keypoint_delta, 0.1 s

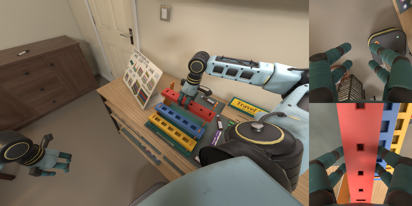R 167 432 394, -1 100 0, -66 -1 -75, 47, tips 18 -31 130, 19 32 131, -19 32 131, -19 -32 131. L -389 520 111, 0 100 -2, 97 1 24, 31, tips 19 23 131, 19 -24 131, -19 -24 131, -19 24 131. Base. Head -33 48. Camera 626, 0 74 67, 100 0 0

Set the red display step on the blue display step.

R502505502489501488508500511t500525492i500461484m500461484r500539484 L500500500504500501496500499t500499500i500500500m500500500r500500500 B500500500
